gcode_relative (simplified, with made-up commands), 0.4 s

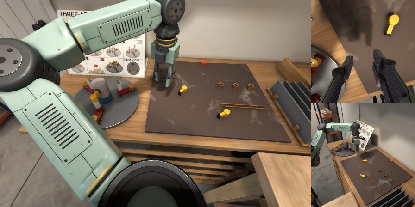R 653 -60 979, 1 0 -100, -52 -86 -1, 39. Camera 232 -4 1337, 63 -4 -78, -6 -100 0

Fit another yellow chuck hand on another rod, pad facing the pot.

G91 G1 X22.4 Y-81.9 Z-22.5 A0.1 B0.6 C-10.6 S38.7
